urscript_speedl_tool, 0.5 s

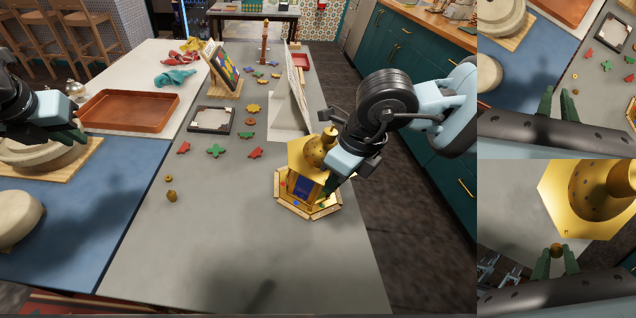R 210 362 259, -1 100 0, 77 0 63, 24. L -335 269 306, -7 90 42, 98 -1 20, 16. Base. Head 0 47. Camera 555, 0 73 68, 100 0 0

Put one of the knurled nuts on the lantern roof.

speedl(in_tool([0.011, 0.047, 0.003, -0.01, -0.01, -0.17]), a=5) # right
rq_move(253) # right
speedl(in_tool([0.000, 0.000, 0.000, 0.00, 0.00, 0.00]), a=5) # left
rq_move(217) # left
set_base([0.000, 0.000, 0.000])
set_head([0.00, 0.00])
